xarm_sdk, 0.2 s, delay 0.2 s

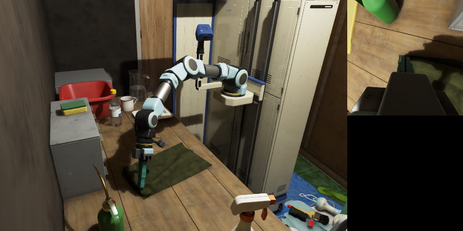R 574 -830 42, 39 -25 -89, -91 -21 -34, 2. Camera 1288 -1018 676, -82 37 -43, 40 92 1
arm.set_servo_cartesian([573.9, -829.9, 42.1, -158.8, -18.0, -83.6])
arm.set_gripper_position(21)

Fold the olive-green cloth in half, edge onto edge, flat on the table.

arm.set_servo_cartesian([576.8, -829.9, 43.4, -164.9, -17.1, -91.4])
arm.set_gripper_position(4)
